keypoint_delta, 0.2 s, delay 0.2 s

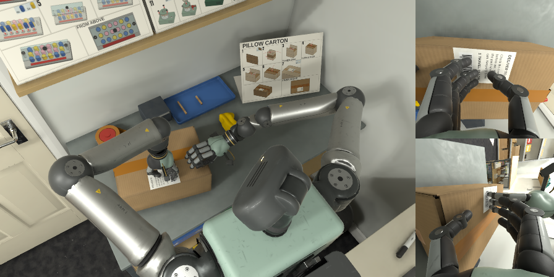R -41 1067 602, -80 46 -39, -41 -89 -21, 48, tips 0 -33 144, 23 33 147, 0 33 147, -23 33 147. L -164 1087 568, -3 100 -1, -96 -3 -28, 15, tips 0 14 145, 23 -33 150, 0 -19 149, -23 -19 149. Camera 1258, 0 83 56, 100 -1 0

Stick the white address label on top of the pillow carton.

R501504502510519503491484495t500480501i500500500m500500500r500500500 L446506484499499501490500499t500500500i500525496m500506498r500506497
